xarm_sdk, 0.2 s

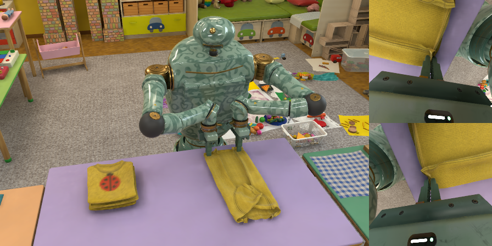R 317 -61 757, 8 0 -100, 100 0 8, 4. L 318 79 756, 9 -1 -100, -100 -1 -9, 4. Base. Camera 1423 -425 1683, -81 19 -55, 23 97 -1
right.set_servo_cartesian([317.2, -60.9, 756.7, 175.5, 0.1, 90.0])
right.set_gripper_position(32)
left.set_servo_cartesian([318.2, 79.3, 755.8, -174.9, -0.4, -89.5])
left.set_gripper_position(30)
base.move(0.0, 0.0, 0.0)

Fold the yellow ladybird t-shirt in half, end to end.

right.set_servo_cartesian([316.7, -61.2, 754.7, 175.7, 0.1, 90.0])
right.set_gripper_position(0)
left.set_servo_cartesian([317.6, 79.4, 753.8, -175.0, -0.4, -89.5])
left.set_gripper_position(0)
base.move(-0.1, 0.0, 0.0)
